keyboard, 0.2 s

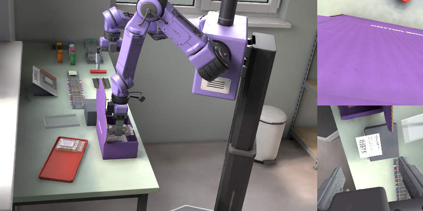R -126 748 1773, 1 100 -7, -97 0 -24, 94. L -67 913 1540, -2 100 -1, -24 0 97, 53. Base. Camera 1011, 5 46 89, 99 -11 0

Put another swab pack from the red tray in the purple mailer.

L> a1 f39 s2 x1
